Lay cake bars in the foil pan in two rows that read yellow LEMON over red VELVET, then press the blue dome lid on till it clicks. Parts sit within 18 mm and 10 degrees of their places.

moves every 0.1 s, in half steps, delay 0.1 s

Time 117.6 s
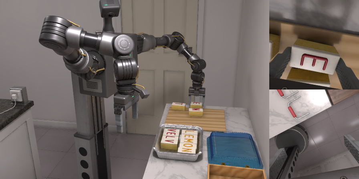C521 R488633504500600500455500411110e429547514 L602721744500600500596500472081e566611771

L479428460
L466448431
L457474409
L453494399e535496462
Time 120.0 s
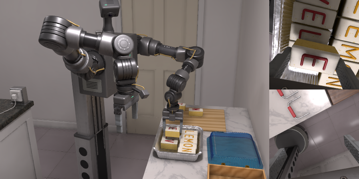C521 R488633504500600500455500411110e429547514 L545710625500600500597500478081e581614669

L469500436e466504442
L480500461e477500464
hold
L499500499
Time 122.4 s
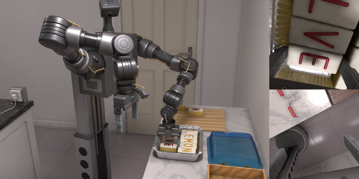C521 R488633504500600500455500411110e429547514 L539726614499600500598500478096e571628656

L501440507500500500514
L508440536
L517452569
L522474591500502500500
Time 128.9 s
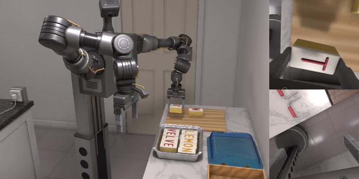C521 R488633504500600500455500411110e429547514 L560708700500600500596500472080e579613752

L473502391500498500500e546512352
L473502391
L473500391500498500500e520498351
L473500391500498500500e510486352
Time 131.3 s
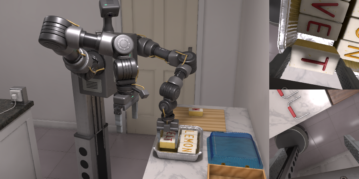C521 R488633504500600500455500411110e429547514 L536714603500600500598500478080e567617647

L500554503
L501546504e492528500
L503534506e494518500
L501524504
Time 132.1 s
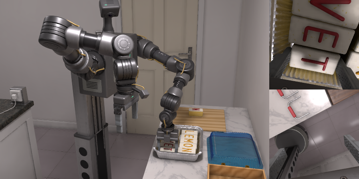C521 R488633504500600500455500411110e429547514 L537728604500600500598500478080e564626647

hold
L500496500
L500482500
L499460501
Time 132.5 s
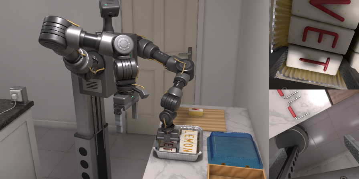C521 R488633504500600500455500411110e429547514 L537728604500600500598500478096e564626647

L500434500
L501420501
L501428501
L499448501e507458499
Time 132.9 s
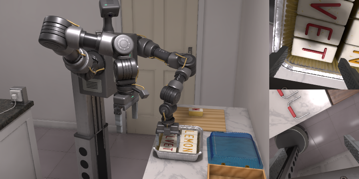C521 R488633504500600500455500411110e429547514 L537716604500600500598500478096e567618648

L500474500
L500492500
hold
hold
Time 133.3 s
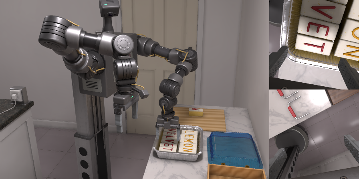C521 R488633504500600500455500411110e429547514 L537709604500600500598500478096e568613647

B501500501
B509500510
B524501526
R510502499 B539501542
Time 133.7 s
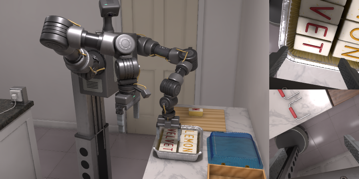C521 R491633504500600500456500410110e431547513 L539708605500600500598500480096e570613648

L516506499 B549502552
B552503555
R513500502 B548502552
B535501537
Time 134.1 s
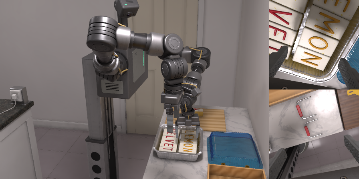C521 R537634503499600500471500404110e470547504 L567709611499600500600501496096e587613658

R480492508 B519501520
hold
R463494501 L473494500
hold
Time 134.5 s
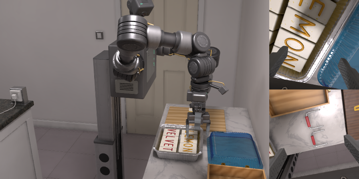C521 R553634505499600500476500403110e488547502 L577709614499600500600501501096e596612664

hold
L513502502
hold
hold
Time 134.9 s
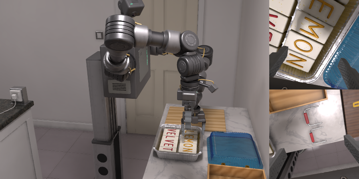C521 R547633506500600500476500403110e489547502 L573708614500600500600500500096e595613663

hold
hold
hold
L512500513500518500460
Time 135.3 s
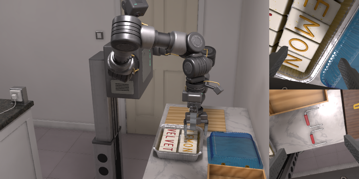C521 R549633505500600500476500403110e490547502 L575709614500600500600500501096e596613664

R510502502500500500460 L539506524500538500460
R511504500501500501460 L562508538500552500460
R504500502500500500460 L570508550500556500460
R496498501500500500460 L576504558500560500460
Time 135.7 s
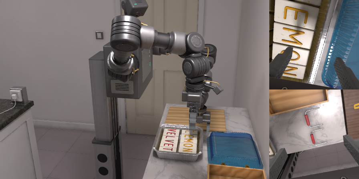C521 R550634505500600501476500403100e489547502 L583710619500600500596500473072e598611668

R493496501500500500460 L577504560500566500460e521470552
R496498501500500500460 L578506558500570500460
R503500500500500500460 L583506557500570500461
R504502499500500500460 L584508559500570500500
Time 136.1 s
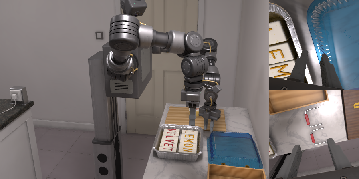C521 R549633506500600500476500403042e489547502 L599711632500600500573500431018e602606679

R503500500499500501465 L581506558500570500500e509490548
L580506560500570500500e509502548
L578506558499568499500e508510550
L578506556499564499500e507518546
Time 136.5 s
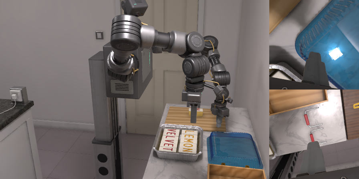C521 R550633505499600500476500403000e490547502 L617713644500600500530500405000e605604689

L572506551500560500500e503512533
L556506540500556500500e504508519
L539502524500546500500e499508514
R499500499 L519500515500528500500e501510510
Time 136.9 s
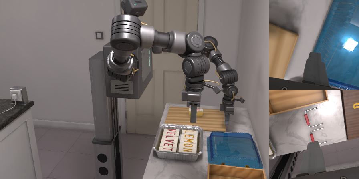C521 R550633506499600500476500403000e490547502 L630714654500600500489500401000e606606696

L505500506
R499500501
hold
L500500500
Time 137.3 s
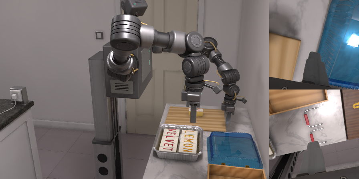C521 R549633505499600500476500403000e490547502 L632714655500600500481500402000e606607697

R500500500501498499500
R500504500503496497500
R499506501506494495500
R499510501510492491500
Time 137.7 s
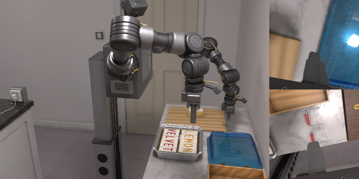C521 R550634505501600501478501403000e489547501 L632714655500600500481500402000e606607697

R501514501513488488500e467526482
R503518503516484485500e464532479
R507520507518480481500e457542474
R509524513521478475500e452552471
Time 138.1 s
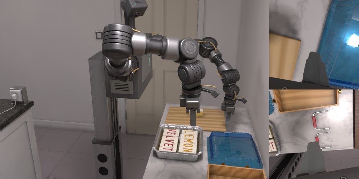C521 R550637506509599512488513402000e483553498 L632714655500600500481500402000e606607697

R513526518521474470500e449562471
R518528519523472466500e452574471
R519532518520472463500e452586471
R521538511517472460500e453600473
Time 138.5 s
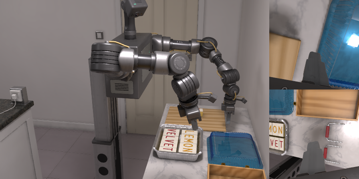C521 R553643510527591531511529405000e473566492 L632714655500600500481500402000e606607697

R520550501513474461500e463610477
R517570492511478465500e472620482
R519590496507478466500e482634487
R526602511503474468500e502644493
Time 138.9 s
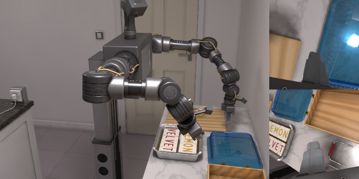C521 R557655509543578545536531412000e465588487 L632714655500600500481500402000e606607697

R540610534501468469500e528646501
R549618556498464472500e549634509
R560614580494458470500e573618514
R560614594490452474500e588604522
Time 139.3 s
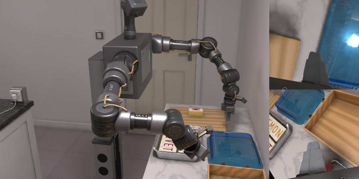C521 R566679518547567557562520425000e470618487 L632714655500600500481500402000e606607697

R558608607487448477500e602588528
R556596614482444478500e616570534
R555586618478438476500e624552540
R550576619474432475500e633534546
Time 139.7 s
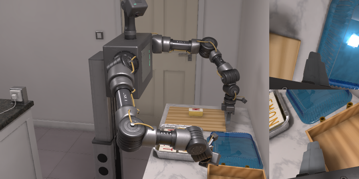C521 R578700540534566567589501454000e491637493 L632714655500600500481500402000e606607697

R548562614473428473500e635518552
R546550599470426473500e635500558 L500500500
R542540581466426475500e631484562
R540530564463426474500e622468564
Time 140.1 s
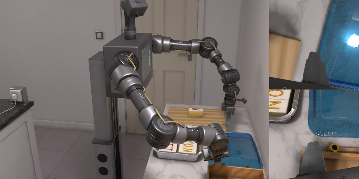C521 R588713563512575565598479507000e519642503 L632714655500600500481500402000e606607697

R541520544461428473500e613458564
R541508524461430476500e601448565
R544500509461434479500e594442566
R545492496463438480500e580442563
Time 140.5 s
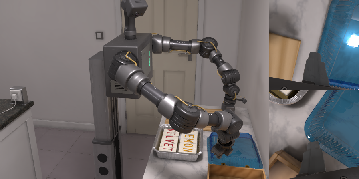C521 R597717571498590544575472560000e543634517 L632714655500600500481500402000e606607697

R546486485465444483500e564444558
R546476479467450485500e556444555
R542472475467458487500e545448548
R539472475471464489500e538454544
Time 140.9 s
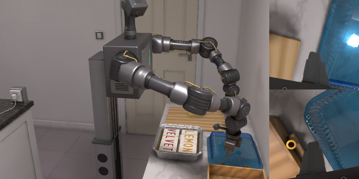C521 R607713568496598519542484589000e558622529 L632714655500600500481500402000e606607697

R533474477476470492500
R529476481482476495500 L499500501
R520482487486484497500 L499500501
R512490492492492497500
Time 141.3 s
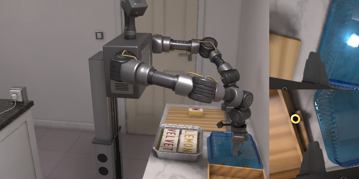C521 R614708563499600503522498598000e564613537 L632714655500600500481500402000e606607697

hold
hold
hold
R501514501 L503510497
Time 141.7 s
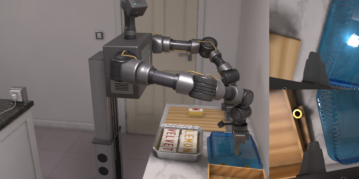C521 R615707562500600500519500598000e565612539 L632714655500600500481500402000e606607697

R505530506 L507522493
R509552510 L509538489
R514570515 L512550483
R513580518 L509558481e486558467
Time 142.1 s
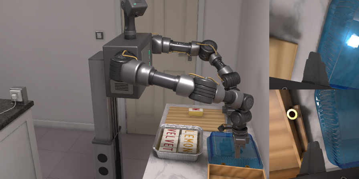C521 R616715564500600500520500598000e566616542 L633720653500600500481500402000e605611694

R512578519 L506558483e484560468
R508562517 L502546487501500499500
R504542516 L499530490
R502522511 L498514489
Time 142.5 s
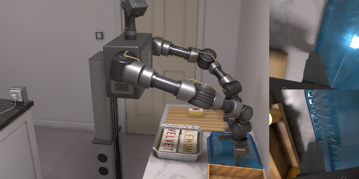C521 R619730568500600501519500598000e567627554 L635730650500600500481500402000e602622687

R502508511 L496506490
R502500509500498500500 L499500493
R501500507 L500500494
hold
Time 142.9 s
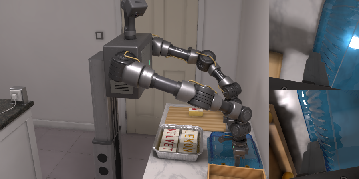C521 R619732569500600500519500598000e568630558 L634732649500600501481501402000e601624685

R500500506500500500500
hold
hold
R500498503 L497498497
R500486503 L499486496
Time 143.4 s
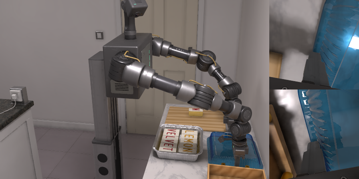C521 R619732570500600500519500598000e568630558 L634732648500600501481501402000e601624684

R500472503 L499472496
R500454503 L499452496
R500440503 L497440497
R501432504 L500432497
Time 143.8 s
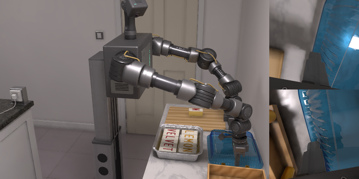C521 R619727570500600500519501598000e568626555 L634727648501600501481501402000e602620686

R501434504 L497436497
R501448504 L499450499
R500464503 L499466496
R500482503 L500482497
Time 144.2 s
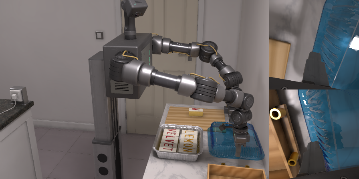C521 R619714570500600499519501598000e568618550 L634714648501600501481501402000e605611690

R501492504 L499492499
hold
hold
R497498503 L497498500
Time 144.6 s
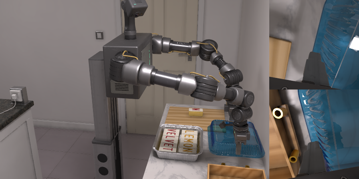C521 R619712570500600500519500598000e569617549 L634712648500600501481501402000e605610690

R487498507 L487500501
R473498509 L473500503
R453500514 L453500508
R437500517 L437500512
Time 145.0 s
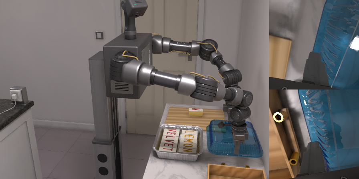C521 R616712571500600500519500598000e568616547 L631712648500600501481501402000e605609692

R424500521 L424500515
R417500522500502500500 L417500517499502501500
R414502522 L416500518
R413502523 L414502516
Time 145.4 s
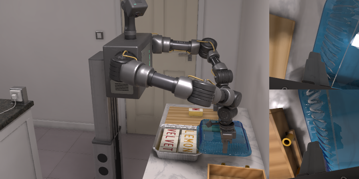C521 R602712575500600499519501598000e563617537 L617713651501600501481501402000e606609700

R411502522503502500500 L414502516500502500500
R414500522 L414502516
R414502522 L414502516
R414502522 L414502516
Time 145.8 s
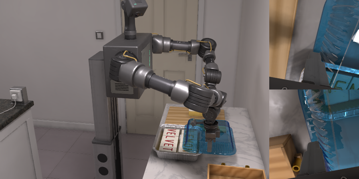C521 R584713579501600499521500598000e559620530 L600713655501600501479501402000e606611705

R413502523 L416502518
R411502525 L414502519
R413502523501502501500 L413502518499502501500
R416502521 L416502518
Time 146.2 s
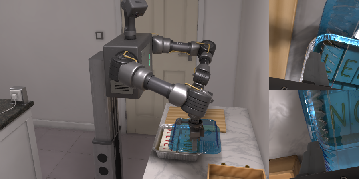C521 R566713583500600499520500598000e556624528 L582713659501600501479501402000e606614705

R421502521 L422502515
R430500518 L431502514
R448500515 L447500511
R464500511 L466500507
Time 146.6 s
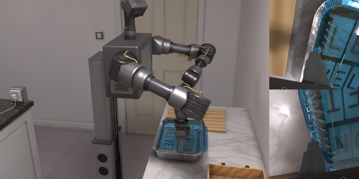C521 R550713587500600500521500598000e557628530 L566714663501600500479501402000e605619701

R481500509 L482500501
hold
hold
hold
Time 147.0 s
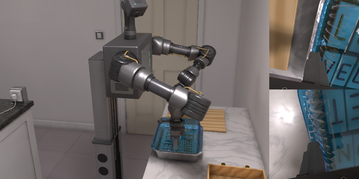C521 R545714587500600499521501598000e557629532 L562714665501600502478502402000e604620699

R504500510
R502504509 L498502491496500498500
R504508507506500497500 L497504494
R504512507506500495500 L497506494497500497500
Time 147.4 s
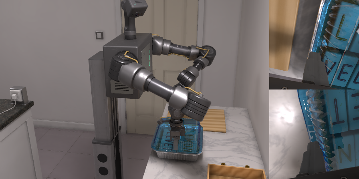C521 R545714587500600498521502598000e557629532 L562714665501600502478502402000e604620698

R503514506 L497508494
R500512506 L497510494
R503510506504500499500 L499508496
R508506509 L506504500
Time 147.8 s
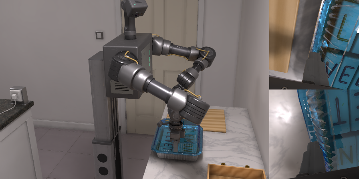C521 R545717587501600500521500598000e555632531 L562716665503600502478503402000e604622698

R514502512 L511502503
R516498515 L514500506
R515498513 L515502505
R511500509500500500500 L510506502497500503500
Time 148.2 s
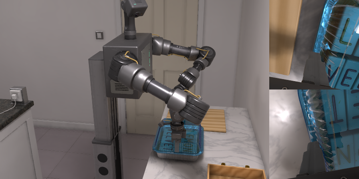C521 R547717588501600500521500598000e555632531 L564717667502600502478502402000e604622701

R508502506500500503500 L504510499496500504500
R505504506 L500508497
L500504497499498501500
R501502504
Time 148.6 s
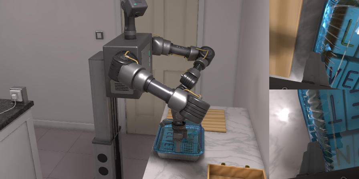C521 R548718589500600499521501598000e556632532 L565718667501600501478501402000e604623705

hold
hold
R500502500 L501504499
R500504497e500490494 L503506503
